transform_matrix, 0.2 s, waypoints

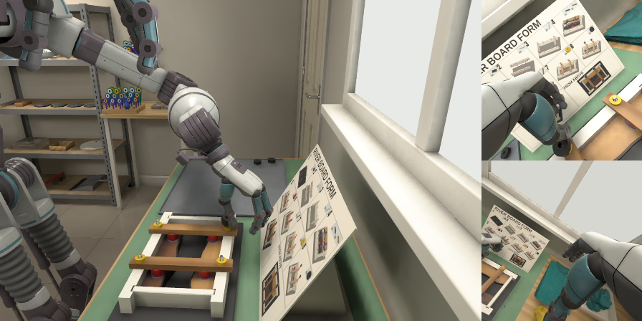R 499 -463 531, 0 0 -100, 100 0 0, 119, tips 21 -14 152, 30 130 154, 6 130 155. L 663 -142 111, -1 -1 -100, -97 25 1, 33, tips 22 -34 153, 34 -88 155, 9 -88 155. Base. Camera 699 -873 561, -5 93 -36, 100 5 -1
right matrix: 0.001 1.000 -0.001 0.499 1.000 -0.001 0.001 -0.463 0.001 -0.001 -1.000 0.531; gripper: 0.119; thumb: 0.021 -0.014 0.152; index: 0.030 0.130 0.154; middle: 0.006 0.130 0.155
left matrix: -0.250 -0.968 -0.010 0.663 -0.968 0.250 -0.008 -0.142 0.010 0.007 -1.000 0.111; gripper: 0.033; thumb: 0.022 -0.034 0.153; index: 0.034 -0.088 0.155; middle: 0.009 -0.088 0.155
base: 0.000 0.000 0.000

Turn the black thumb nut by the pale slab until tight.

right matrix: 0.001 1.000 0.001 0.498 1.000 -0.001 0.001 -0.461 0.001 0.001 -1.000 0.532
left matrix: -0.144 -0.990 -0.010 0.633 -0.990 0.144 0.000 -0.125 0.001 0.010 -1.000 0.110; gripper: 0.039; thumb: 0.022 -0.028 0.153; index: 0.034 -0.087 0.155
